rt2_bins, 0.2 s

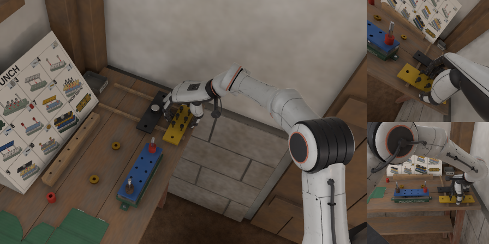R 59 -698 26, 2 -1 -100, 69 -72 2, 58, tips 21 27 177, 34 106 178, 9 106 178, -14 61 80, -31 59 72. Base. Camera 487 -39 997, -35 -52 -78, -90 42 12

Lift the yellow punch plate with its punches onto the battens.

0 128 128 128 128 128 128 129 128 125 128 128 131 128 128 131 128 128 128 132 127 128 129 128 128 128
